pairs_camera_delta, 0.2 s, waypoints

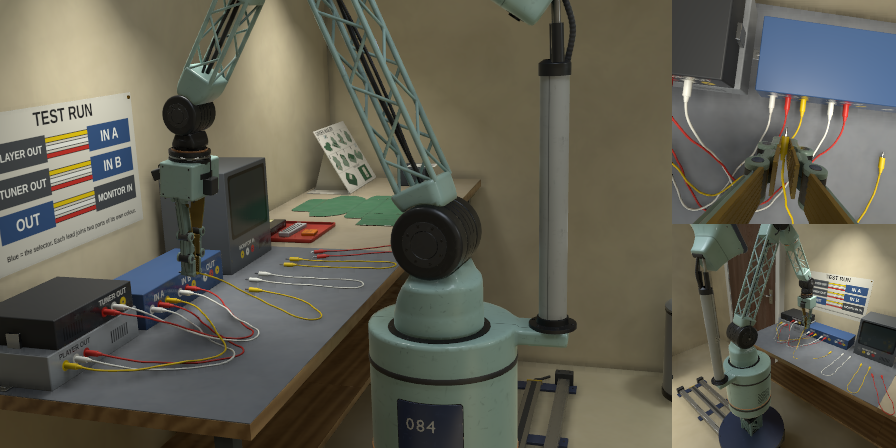R -322 90 1864, -4 96 29, 35 -26 90, 10. Base. Camera 1434, -5 -97 -23

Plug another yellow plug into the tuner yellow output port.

position x=-29 y=+14 z=-45 rotation rx=-1.4 ry=-0.7 rz=+0.6 grip=-10 | base forward=+0 left=+0 turn_left=+0.0
